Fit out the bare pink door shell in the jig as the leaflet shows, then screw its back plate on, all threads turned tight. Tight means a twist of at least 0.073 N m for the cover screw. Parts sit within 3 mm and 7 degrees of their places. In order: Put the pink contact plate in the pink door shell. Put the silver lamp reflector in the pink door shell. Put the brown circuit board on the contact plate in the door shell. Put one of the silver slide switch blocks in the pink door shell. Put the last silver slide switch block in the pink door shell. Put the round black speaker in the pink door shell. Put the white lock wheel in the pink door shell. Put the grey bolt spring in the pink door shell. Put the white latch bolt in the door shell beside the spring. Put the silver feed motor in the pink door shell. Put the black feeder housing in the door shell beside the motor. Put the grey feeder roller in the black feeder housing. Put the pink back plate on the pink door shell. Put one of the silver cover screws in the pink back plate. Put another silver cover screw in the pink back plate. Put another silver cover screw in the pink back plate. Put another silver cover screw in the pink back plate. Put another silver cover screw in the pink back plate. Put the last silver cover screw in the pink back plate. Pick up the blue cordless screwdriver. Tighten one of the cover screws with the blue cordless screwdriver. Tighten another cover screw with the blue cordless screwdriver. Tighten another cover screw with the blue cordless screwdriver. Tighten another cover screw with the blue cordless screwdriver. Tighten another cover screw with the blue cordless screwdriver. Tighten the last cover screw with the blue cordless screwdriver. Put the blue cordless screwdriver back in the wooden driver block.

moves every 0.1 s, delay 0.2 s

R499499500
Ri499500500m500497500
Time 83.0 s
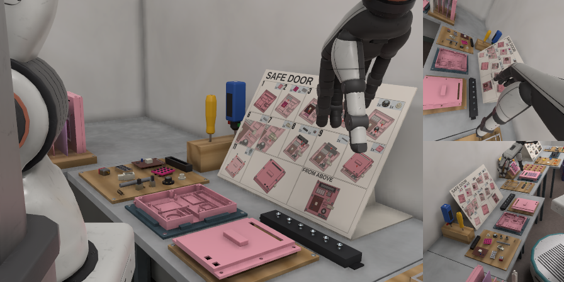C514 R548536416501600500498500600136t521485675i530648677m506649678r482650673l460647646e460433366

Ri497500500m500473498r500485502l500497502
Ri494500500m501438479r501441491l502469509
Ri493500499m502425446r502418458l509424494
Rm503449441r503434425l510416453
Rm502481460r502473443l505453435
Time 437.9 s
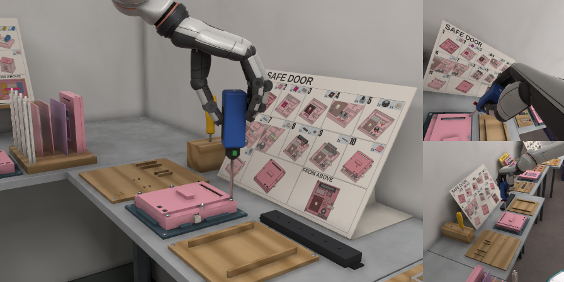C514 R509538459519598505597481514037t522538676i530596677m505596678r482591673l460594655e374442420

hold
hold
R499507499
R499508500500501500500
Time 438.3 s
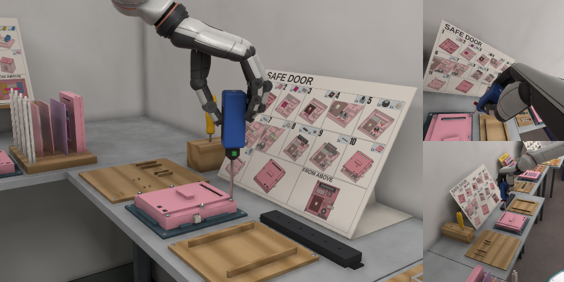C514 R509538459519598505597481513037t522538676i530596677m505596678r482591673l460594655e374442420

hold
R498507500
hold
R499507499500501501500
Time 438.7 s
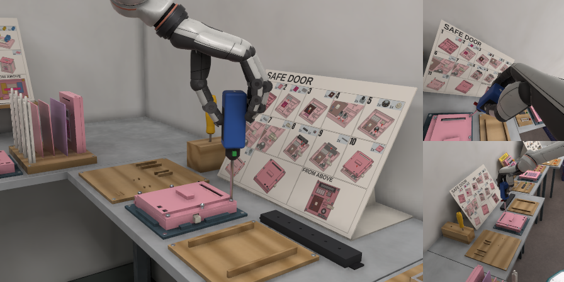C514 R509538460519598505597480513037t522538676i530596677m505596678r482591673l460594655e374442420

hold
R499507500t506528492m501486495
R500499500500500500500t510529492i499486496
Rt514530492
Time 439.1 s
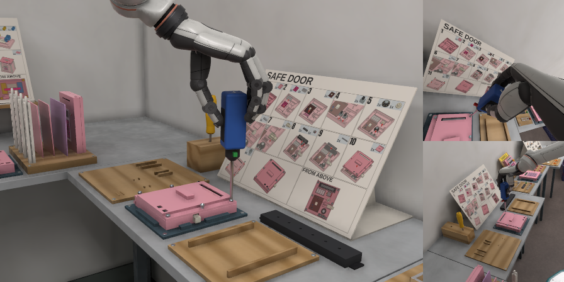C514 R509539460519598505597480513037t514538676i530593677m506598678r482591673l460594655e374442420

Rt517531491i498489497
Rt520532491i498490497
hold
R499499498501500500500t521532491
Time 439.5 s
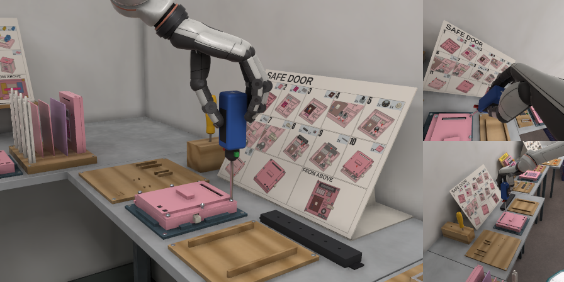C514 R509539460519598505597481515037t511537676i530592676m507598678r482591673l460594655e374442420

R499499498501497500500
R500499498500495500500t522532491m499484494
R501499498500493500500
R500499498501493500500
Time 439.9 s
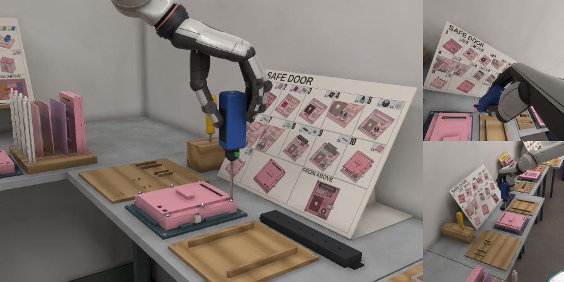C514 R509539460519598506596481520037t514537676i530592677m507598678r482591673l460594655e374442420

R500499497501493500500
R500499498501493500500t518532490m499487495
R500499499501496499500
hold
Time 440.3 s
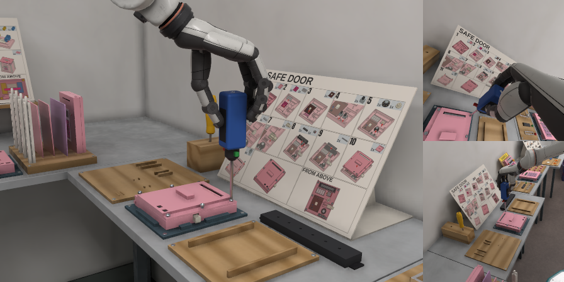C514 R509539459517598508592482534037t520537677i529594677m506596677r482591673l460594655e376443419

hold
hold
R500498499501496500500
R500498499501490500500
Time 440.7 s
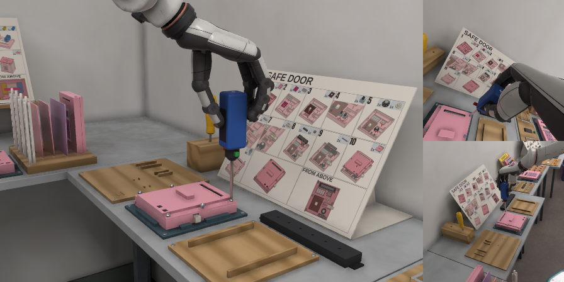C514 R509539459517598509591481538037t522537676i529595677m505596677r482591673l460594655e376443419

R500497499501488500500t511531491i499485496
R500497499501486500500
R500497499501485499500t506530491m501491497
R500497500502485499500
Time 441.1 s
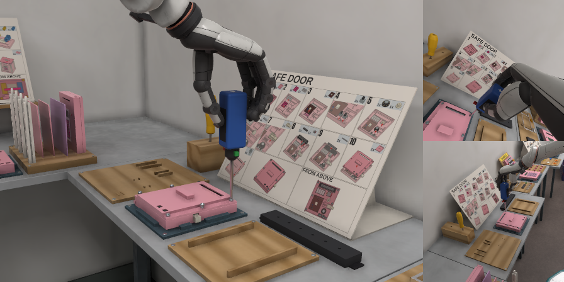C514 R509538459514598512581482556036t529538677i528596677m505593676r482591673l460594655e381444418

R500496500502488500500t499529491i500483495
R500496499501494500500
R498497500t497529491
hold
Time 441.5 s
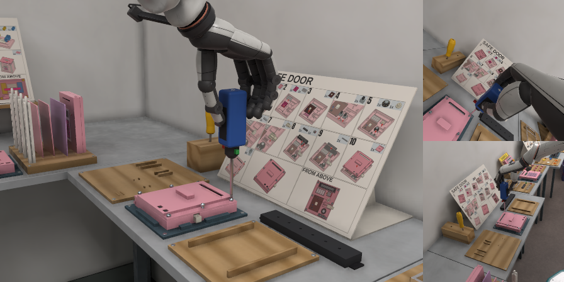C514 R509538459513598515570480569035t530538677i528597677m505593677r482591673l460594655e385445417

Rt497529491i501483496
hold
Rt497529491
R499497500
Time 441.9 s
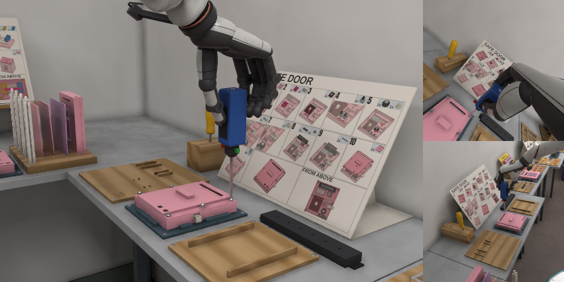C514 R509537459513598516570480569036t528538677i529597677m505594677r482591673l460594655e385445417

R499496500
R497493500t498528491
R493491501
R484490502500501500500
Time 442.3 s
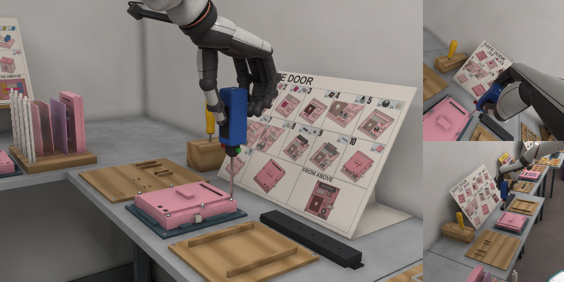C514 R509536459513598516570480569036t526538676i529597678m506595677r482591673l460594655e384445417

R472491504499501501500
R459493505499501501500
R449496506499502500500
R444499507499502501500t499528491m501489496
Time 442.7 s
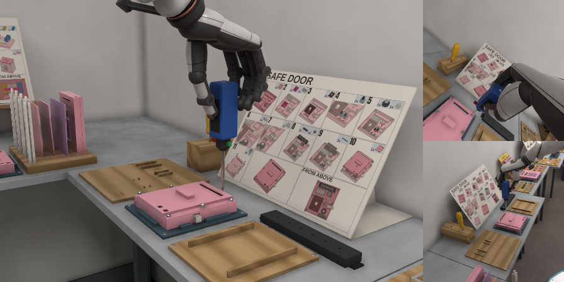C514 R498533461513598515571481568036t524538676i529596678m506595677r482591673l460594655e373442416

R441499508499501502500
R446500507498501501500
R454500505498501501500
R465501504499501502500
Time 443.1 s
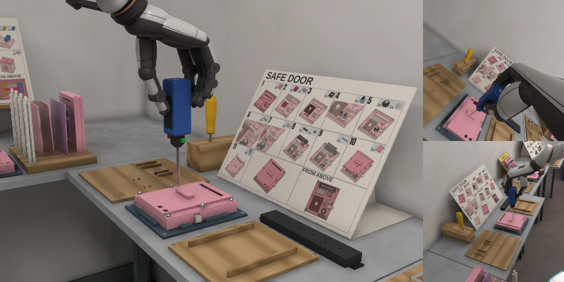C514 R476533463513598513573481565037t524538676i530596677m506595677r482591673l460594655e349441414

R478501503
R489501502
R496500501t499529491
hold
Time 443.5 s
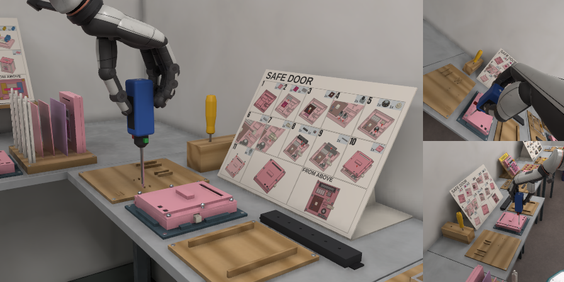C514 R462534465513598512574482564037t523538676i530596677m506595677r482591673l460594655e338442411

hold
hold
hold
hold
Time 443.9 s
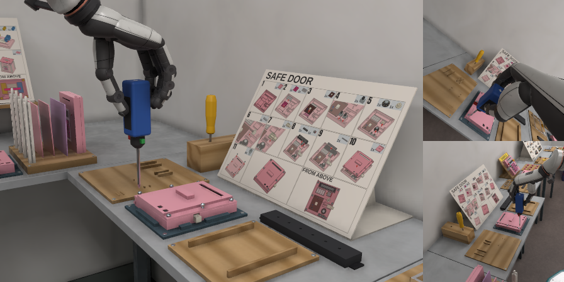C514 R462534465512599512574483565037t522538676i530596677m506596677r482591673l460594655e339442411

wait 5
R500499501
R500501502
R500502504
R499503505
R499503503
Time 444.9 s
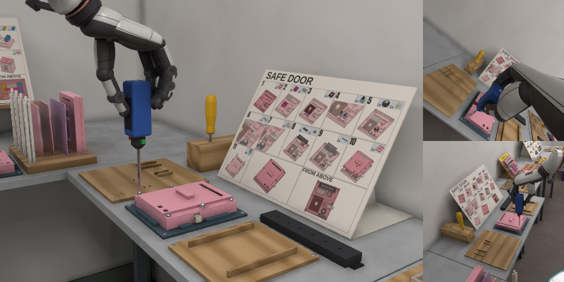C514 R462535466512599512574483565037t522538676i530596677m506596677r482591673l460594655e339442411

R499502501
R500502500
R500502500
R500501500
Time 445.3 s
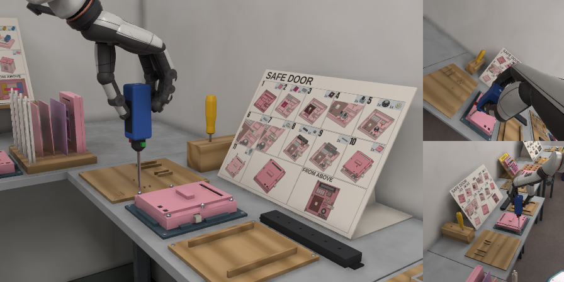C514 R462537467512599512574483565037t522538676i530596677m506596677r482591673l460594655e340442411

R499501500
R499501500
R500501500
R500498500
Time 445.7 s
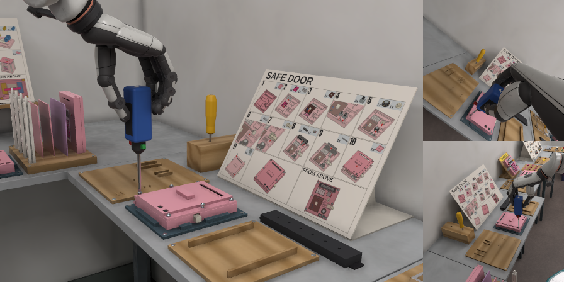C514 R462538467512599512574483565037t522538676i530596677m506596677r482591673l460594655e341442411

hold
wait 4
R500500500
R499503500
R499505500
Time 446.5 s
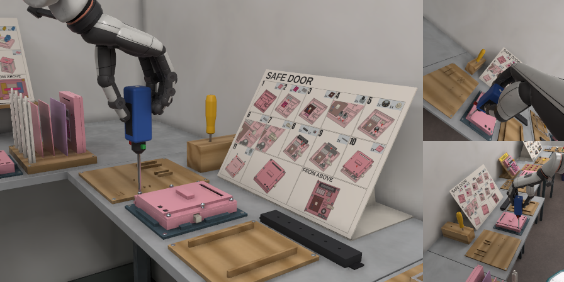C514 R462538467512599512574483565037t522538676i530596677m506596677r482591673l460594655e341442411

R499507500500501500500
hold
hold
hold
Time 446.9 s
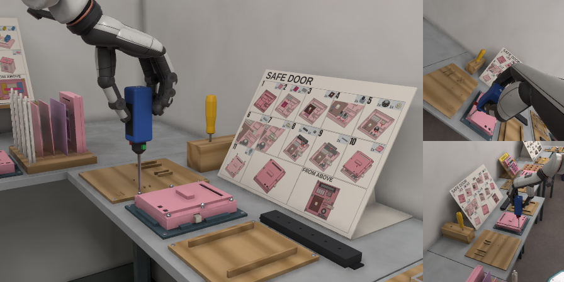C514 R463538467513598512575482564037t522538676i530596677m506597677r482591673l460594655e341442411

hold
hold
R499506500499501500500
hold
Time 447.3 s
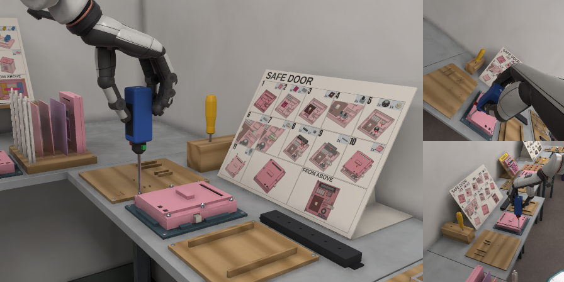C514 R463538467513598512575482564037t522538676i530596677m506597677r482591673l460594655e341442411

hold
R499506500
hold
R499506500500501501500
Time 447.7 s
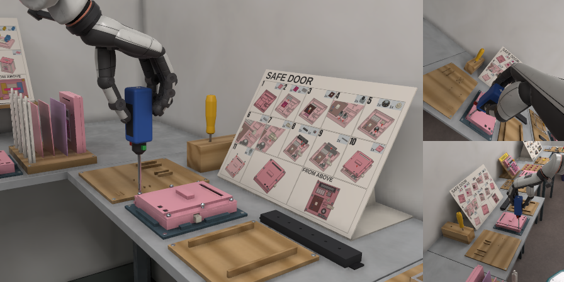C514 R463538467513598512575482563037t522538676i530596677m506597677r482591673l460594655e340442411

hold
R498507500
hold
hold
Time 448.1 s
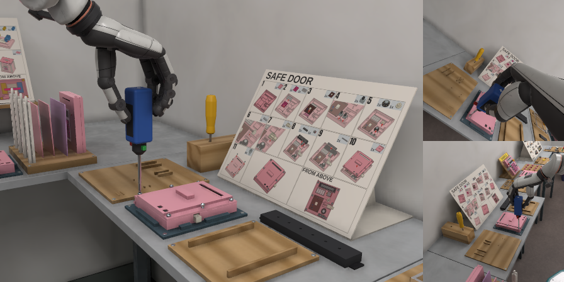C514 R463538467513598512576483562037t522538676i530596677m506597677r482591673l460594655e341442411

R499506500499501500500
hold
hold
R498506501
